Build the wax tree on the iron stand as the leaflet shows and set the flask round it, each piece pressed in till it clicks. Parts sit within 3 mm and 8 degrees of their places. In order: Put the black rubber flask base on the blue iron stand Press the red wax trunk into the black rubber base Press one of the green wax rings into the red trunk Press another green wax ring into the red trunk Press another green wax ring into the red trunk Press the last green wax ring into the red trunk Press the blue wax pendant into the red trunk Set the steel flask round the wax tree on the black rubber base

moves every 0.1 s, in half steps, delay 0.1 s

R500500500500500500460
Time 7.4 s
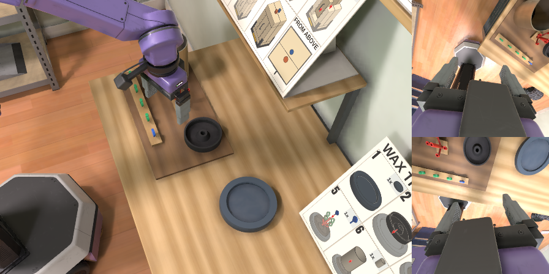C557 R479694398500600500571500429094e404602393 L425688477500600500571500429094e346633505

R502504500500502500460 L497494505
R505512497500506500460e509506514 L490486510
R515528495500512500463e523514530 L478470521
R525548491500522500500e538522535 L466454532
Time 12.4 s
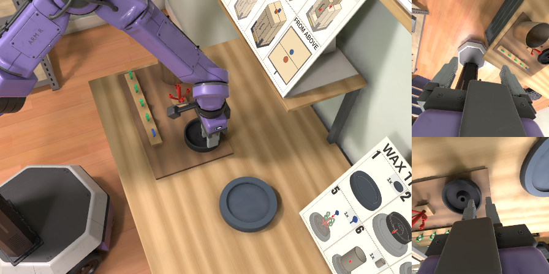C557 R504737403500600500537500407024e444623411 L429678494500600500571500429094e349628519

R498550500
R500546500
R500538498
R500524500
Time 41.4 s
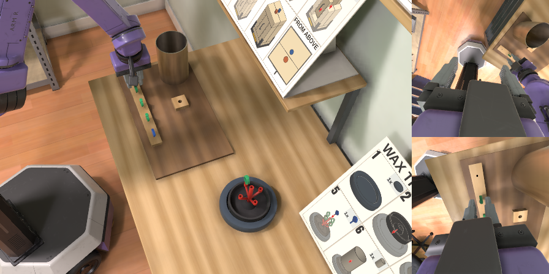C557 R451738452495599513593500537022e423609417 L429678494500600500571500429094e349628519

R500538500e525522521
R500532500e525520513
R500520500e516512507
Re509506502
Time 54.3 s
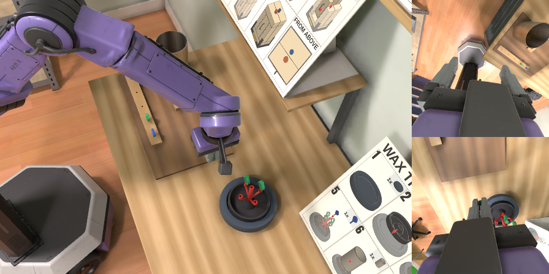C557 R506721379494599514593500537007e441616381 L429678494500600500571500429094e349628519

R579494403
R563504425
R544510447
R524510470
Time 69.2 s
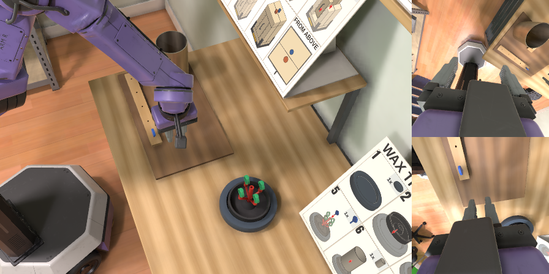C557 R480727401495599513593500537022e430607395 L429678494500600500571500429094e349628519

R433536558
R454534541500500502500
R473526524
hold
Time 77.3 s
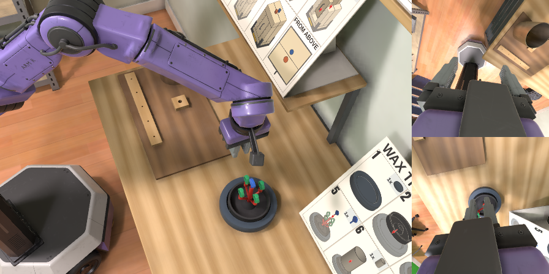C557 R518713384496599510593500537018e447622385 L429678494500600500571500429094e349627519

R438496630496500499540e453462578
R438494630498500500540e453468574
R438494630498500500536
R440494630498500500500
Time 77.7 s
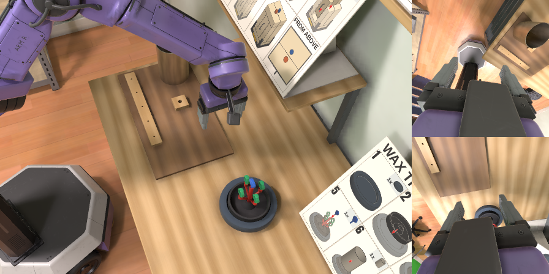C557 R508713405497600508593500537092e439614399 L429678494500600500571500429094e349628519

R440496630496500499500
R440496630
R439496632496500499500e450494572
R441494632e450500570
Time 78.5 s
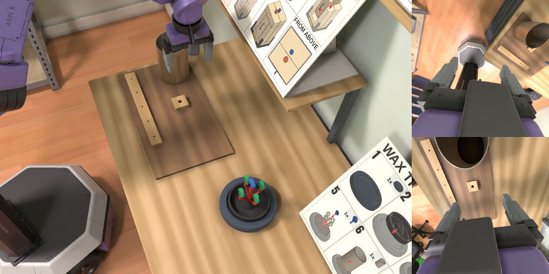C557 R488711448499600503593500536094e422611422 L429678494500600500571500429094e349628519

R440498628496500499500
R445500623e480518541
R450506609496498501500e495516526
R461512584e507514515
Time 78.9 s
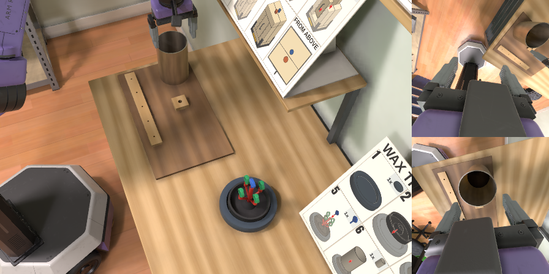C557 R479711469500600500593500536094e416614431 L429678494500600500571500429094e349628519

R474516557500500500500e512510508
R486512532
hold
hold
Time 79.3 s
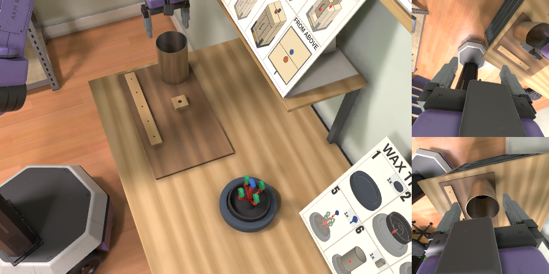C557 R474713479500600500593500536094e417616433 L429678494500600500571500429094e349627519

hold
hold
R500510498
R501524496
R501544494
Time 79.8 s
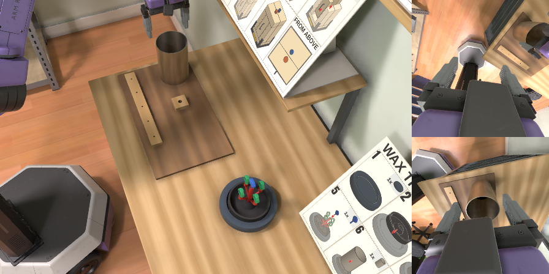C557 R474714479500600500593500536094e418616433 L429678494500600500571500429094e349627519

R502556491
R505556487
R508548480
R511536473
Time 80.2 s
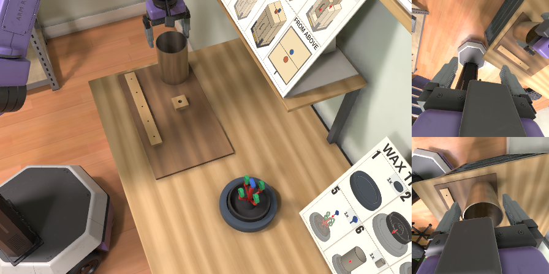C557 R475722477500600500593500536094e420619435 L429678494500600500571500429094e349627519

R512530469
R510524469
R509520476
R507512484
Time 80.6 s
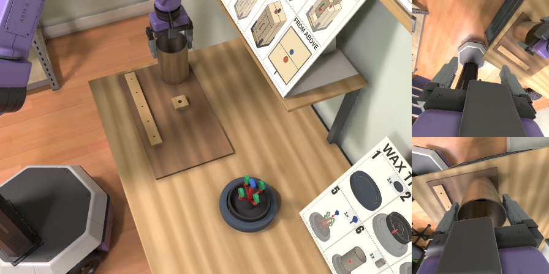C557 R477727473500600500593500536094e423620434 L429678494500600500571500429094e349627519

hold
hold
R500500498500500500460
R498500498500500500460
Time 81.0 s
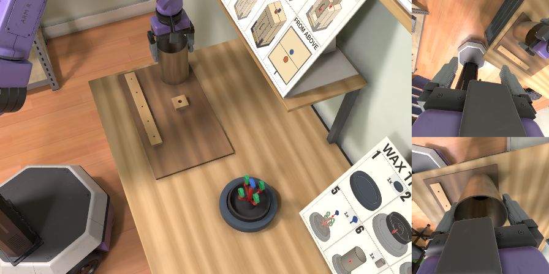C557 R477728471500600500593500536094e424620434 L429678494500600500571500429094e349627519

R500500500500500500460
R500500500500500500490
R500498500500500500490
R500486498500500500490
R504470491
R516452468
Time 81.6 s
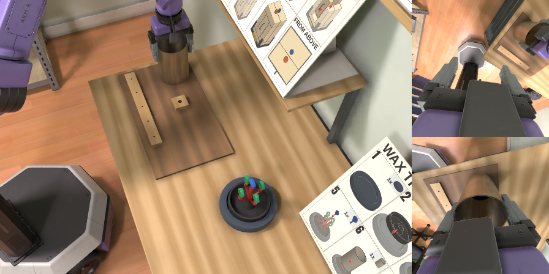C557 R477728471500600500593500536089e424620434 L429678494500600500571500429094e349628519

R529442436e495466458
R541438407
R548442389
R552446382
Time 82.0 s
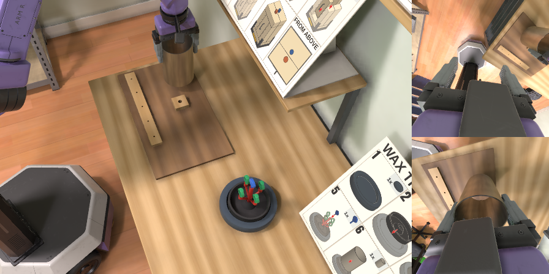C557 R482719461500600500593500537089e424615427 L429678495500600500571500429094e349627519

R554452380
R553454378e515480435
R553454378
R555454377
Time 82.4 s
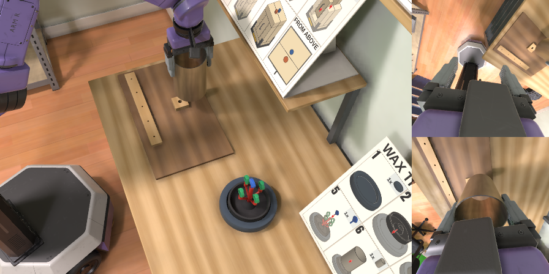C557 R491712441500600500593500537089e426610416 L429678494500600500571500429094e349628519

R555454377
R555454375
R555456375
R555454377e520502442
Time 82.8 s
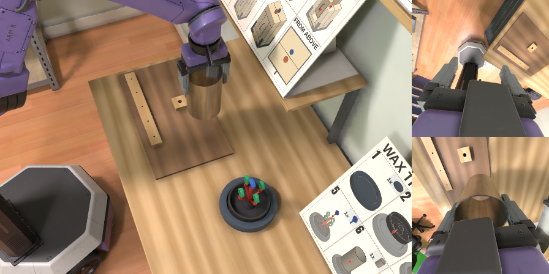C557 R501705420499600500593500537089e429609404 L429678494500600500571500429094e349628519

R555454377
R555454377
R555454377
R555454377
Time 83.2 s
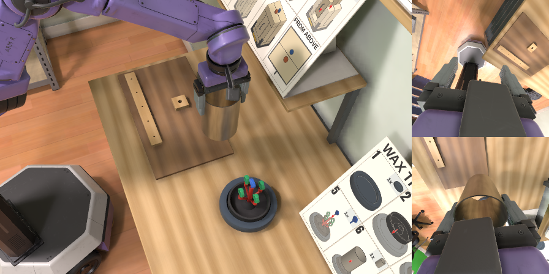C557 R510698400499600500593500537089e433609394 L429678494500600500571500429094e349627519

R555454377
R555458377
R554466380
R548484391
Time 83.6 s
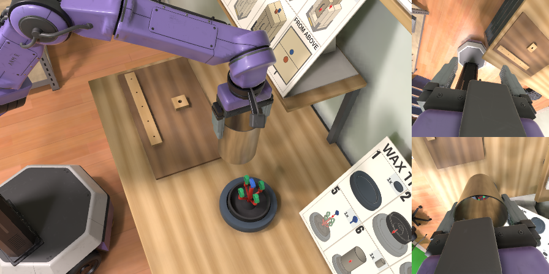C557 R520691380499600501593500537089e438613384 L429678494500600500571500429094e349628519

R541502407
R527518437
R517524464
R505518487
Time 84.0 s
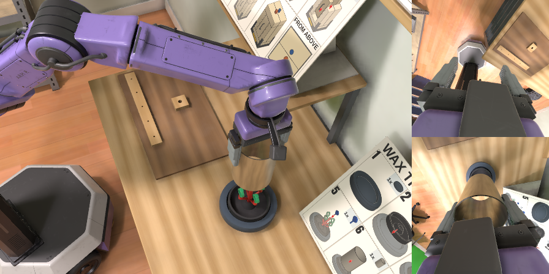C557 R527692365499600500593500536089e445620376 L429678494500600500571500429094e349628519

hold
hold
hold
hold
hold
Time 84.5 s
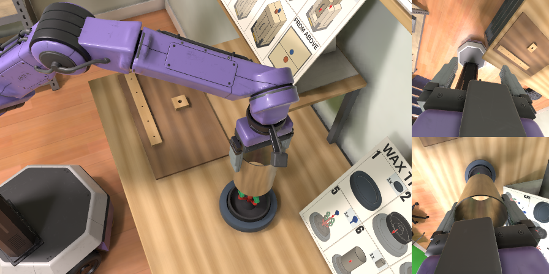C557 R527694364500600500593500536089e446622375 L429678494500600500571500429094e349627519

hold
hold
R497492503
hold
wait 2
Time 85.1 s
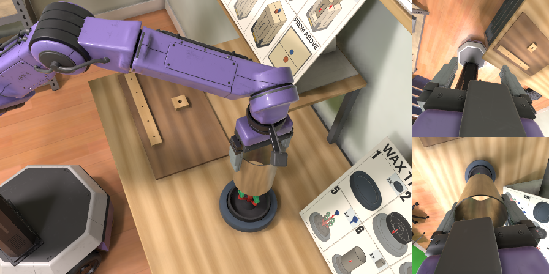C557 R527694364500600500593500536089e446622376 L429678494500600500571500429094e349627519

R498508500
R500524502e508506507
R498550502e514512507
R500570500
R498586500
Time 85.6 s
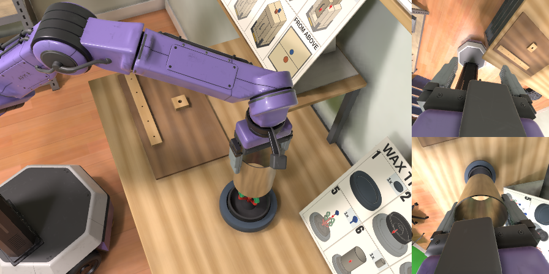C557 R527697364500600500593500536089e447622376 L429678494500600500571500429094e349628519

R498592500
R496588501
R496582501
R498562500
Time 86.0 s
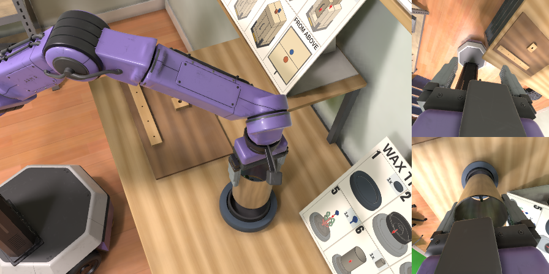C557 R527713364500600500593500536089e450627376 L429678494500600500571500429094e349628519

R498542500
R498524500
R496518501
R496516501
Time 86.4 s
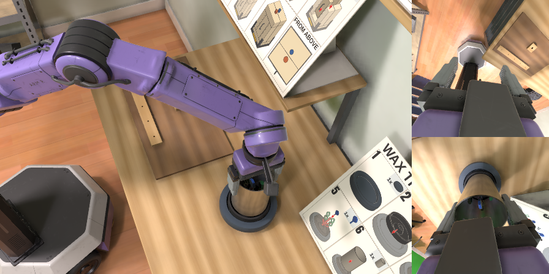C557 R528722364500600500593500536089e453630376 L429678494500600500571500429094e349628519

R498516500
R500516500
R498514500
hold
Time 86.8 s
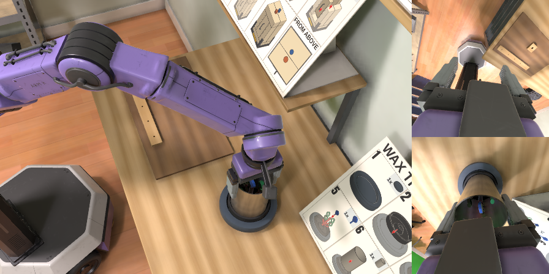C557 R527726364500600500593500536089e454632375 L429678494500600500571500429094e349628519

R498508500
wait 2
R498502500
R498500500500500500514
hold
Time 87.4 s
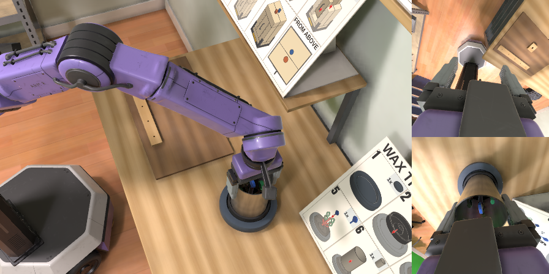C557 R527726364500600500593500536089e454632375 L429678494500600500571500429094e349628519

hold
hold
hold
hold
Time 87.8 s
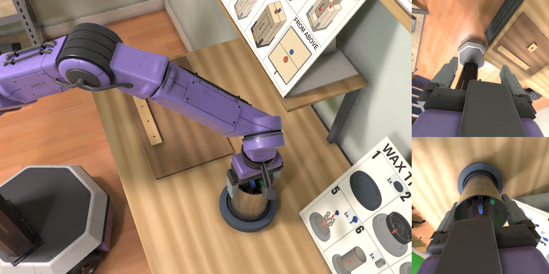C557 R527726364500600500593500537092e454632375 L429678494500600500571500429094e349628519

R500496502
R500484500
R500470500
R500446500
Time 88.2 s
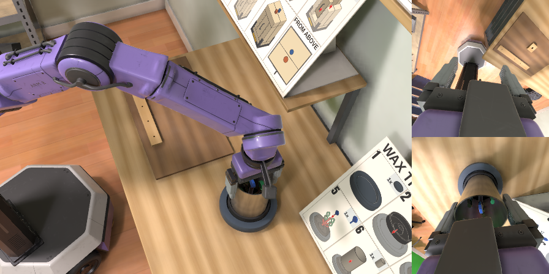C557 R527725364500600500593500536094e453632375 L429678494500600500571500429094e349628519

R500424500
R501402496
R504388489
R511388467
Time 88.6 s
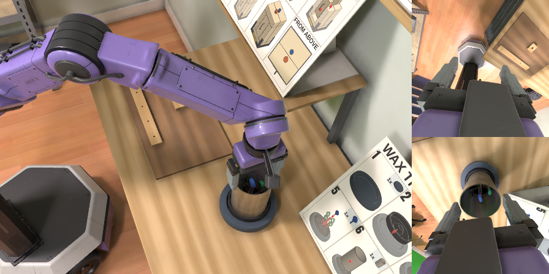C557 R527712364500600500593500536094e450627375 L429678494500600500571500429094e349628519

R522396440
R534430411
R539468397
R533502409
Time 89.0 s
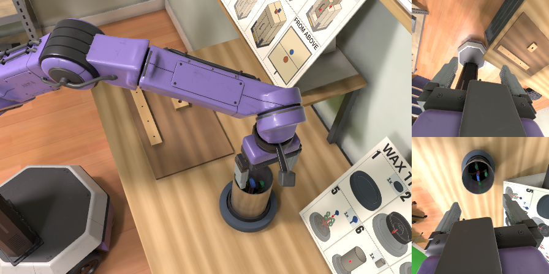C557 R531696354500600500593500537094e449627372 L429678495500600500571500429094e349628519

R524518433
R513516464
R505508485
hold
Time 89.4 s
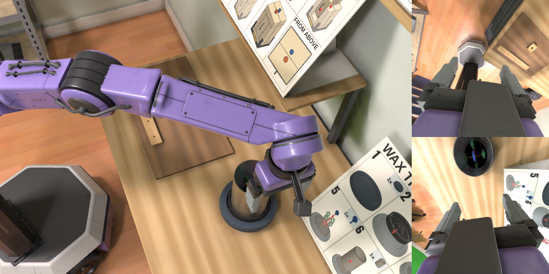C557 R535698343500600500593500536094e454638367 L429678494500600500571500429094e349628519

hold
hold
hold
hold
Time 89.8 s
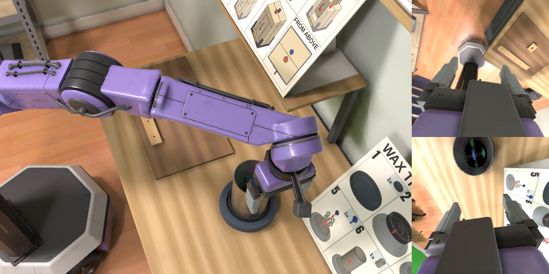C557 R535698343500600500593500536094e455639367 L429678494500600500571500429094e349628519

hold
R500500502
hold
R502502500
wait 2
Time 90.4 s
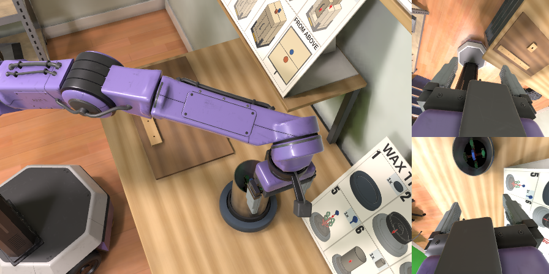C557 R536698343500600500593500536094e455639367 L429678494500600500571500429094e349628519

hold
hold
hold
hold
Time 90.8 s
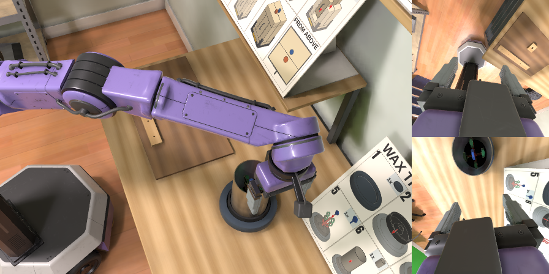C557 R536699343500600500593500536094e455639367 L429678494500600500571500429094e349628519

hold
hold
hold
hold
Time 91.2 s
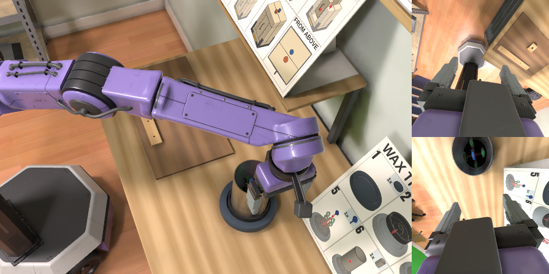C557 R536699343500600500593500536094e455639367 L429678494500600500571500429094e349628519

done
